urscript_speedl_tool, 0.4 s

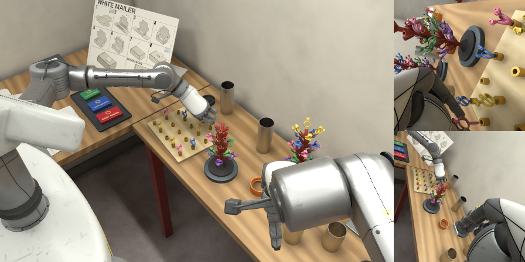R 113 572 364, 0 100 0, 10 0 99, 104, tips 9 -10 133, 25 112 135, 7 113 135, -11 113 131. L 15 894 952, 48 81 34, -55 -2 83, 8, tips 16 -33 134, 17 -66 135, 7 -48 76, -10 -44 68. Base. Camera 960, -2 71 71, 100 3 0

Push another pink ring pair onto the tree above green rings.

speedl(in_tool([0.000, 0.000, 0.000, 0.00, 0.00, 0.00]), a=5) # right
rq_move(0) # right
set_thumb([0.000, 0.000, 0.000]) # right
set_index([0.000, 0.000, 0.000]) # right
set_middle([0.000, 0.000, 0.000]) # right
set_ring([0.000, 0.000, 0.000]) # right
speedl(in_tool([-0.057, -0.004, -0.094, -0.38, -0.15, -0.05]), a=5) # left
rq_move(255) # left
set_thumb([0.000, 0.000, 0.000]) # left
set_index([0.000, 0.000, 0.000]) # left
set_middle([0.000, 0.000, -0.007]) # left
set_ring([0.000, 0.000, -0.007]) # left
set_base([0.000, 0.000, 0.000])
